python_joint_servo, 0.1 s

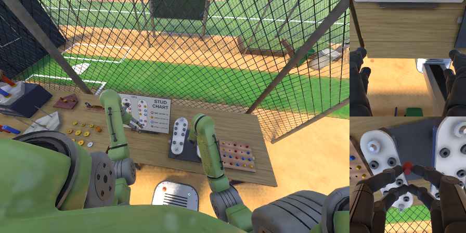R joints -26 -22 46 98 111 152 58, 402 -64 249, 15 -3 -99, 14 99 -1, 13, tips 18 -14 147, 18 15 147, -18 6 146, -18 -6 146. L joints 26 -31 79 69 68 -157 132, 397 351 286, 0 0 -100, 0 -100 0, 126, tips 18 74 147, 18 -74 147, -18 -74 147, -18 74 147. Torso joints 819. Base. Camera 103 13 914, 56 10 -82, 18 -98 0
right.servo_j([-0.459, -0.389, 0.798, 1.709, 1.939, 2.649, 1.020])
right.gripper.move(0.013)
right.move_thumb(0.018, -0.014, 0.147)
right.move_index(0.018, 0.015, 0.147)
right.move_middle(-0.018, 0.006, 0.146)
right.move_ring(-0.018, -0.006, 0.146)
left.servo_j([0.451, -0.547, 1.379, 1.198, 1.188, -2.747, 2.309])
left.gripper.move(0.126)
left.move_thumb(0.018, 0.074, 0.147)
left.move_index(0.018, -0.074, 0.147)
left.move_middle(-0.018, -0.074, 0.147)
left.move_ring(-0.018, 0.074, 0.147)
torso.move(0.819)
base.move(0.000, 0.000, 0.000)

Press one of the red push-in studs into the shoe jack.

right.servo_j([-0.588, -0.263, 0.748, 1.629, 1.921, 2.660, 1.135])
right.gripper.move(0.000)
right.move_thumb(0.018, -0.010, 0.145)
right.move_index(0.018, 0.008, 0.144)
right.move_middle(-0.018, 0.002, 0.144)
right.move_ring(-0.018, -0.002, 0.144)
left.servo_j([0.452, -0.547, 1.379, 1.198, 1.189, -2.747, 2.308])
